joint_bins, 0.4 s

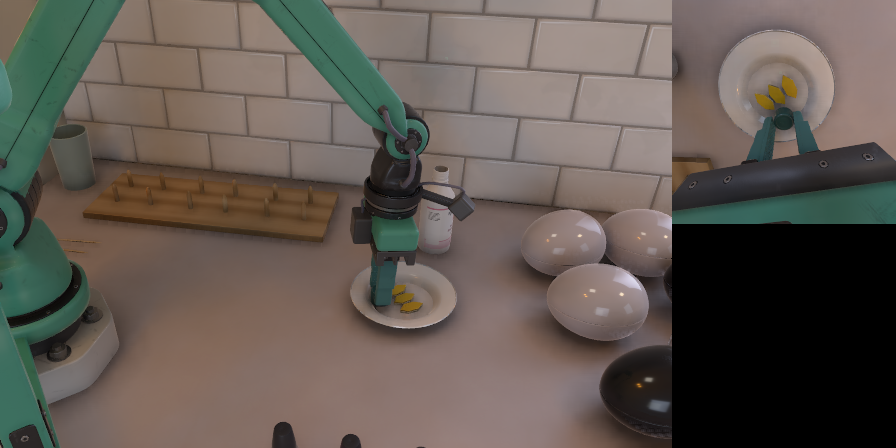R joints 20 31 110 43 6, 396 -143 32, -6 2 -100, -44 -90 1, 27. Camera 5 -649 534, 45 71 -54, 84 -54 0

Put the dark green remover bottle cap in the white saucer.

128 131 126 127 128 48
